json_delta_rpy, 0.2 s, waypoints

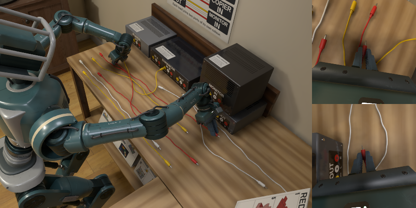R 614 -424 32, 9 -49 -87, -99 -16 -1, 11. L 523 241 29, -8 49 -87, 98 19 1, 11. Base. Camera -39 -844 993, 42 53 -73, 80 -60 2

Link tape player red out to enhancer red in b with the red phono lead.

{"right": {"position": {"x": -11.9, "y": 14.2, "z": 34.0}, "rotation": {"roll": 0.0, "pitch": 0.0, "yaw": 2.5}, "grip": 0.00}, "left": {"position": {"x": -6.7, "y": -3.4, "z": 31.0}, "rotation": {"roll": 0.0, "pitch": 0.0, "yaw": -3.5}, "grip": 0.00}, "base": {"forward": -0.1, "left": 0.0, "turn_left": 0.0}}
